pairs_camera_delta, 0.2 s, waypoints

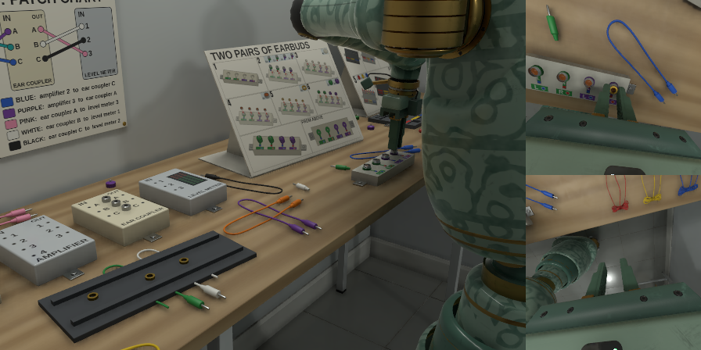R 605 -252 1275, -1 94 35, 62 -27 73, 25. L 313 -75 1214, -4 93 37, 62 -27 73, 14. Base. Camera 405, 0 -94 -35

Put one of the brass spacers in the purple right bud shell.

R: position x=+0 y=+0 z=+0 | L: position x=+2 y=+4 z=+1 rotation rx=+5.2 ry=-2.0 rz=+5.4 grip=-1 | base forward=+0 left=+0 turn_left=+0.0
